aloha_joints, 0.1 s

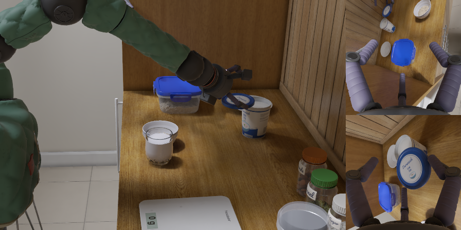R joints -5 45 4 82 73 17 100, 772 -12 166, 64 55 -54, 36 -83 -42, 99. L joints 38 -11 18 108 49 63 46, 447 314 290, 54 -66 -53, -84 -49 -24, 102. Torso joints 258. Camera 484 -1350 716, 7 91 -42, 100 -7 2
[0.659, -0.186, 0.318, 1.877, 0.857, 1.103, 0.802, 1.00, -0.079, 0.790, 0.070, 1.427, 1.276, 0.297, 1.745, 0.97, 0.258]

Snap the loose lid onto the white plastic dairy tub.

[0.659, -0.187, 0.318, 1.877, 0.857, 1.105, 0.801, 1.00, -0.108, 0.923, 0.079, 1.250, 1.387, 0.298, 1.667, 0.91, 0.258]
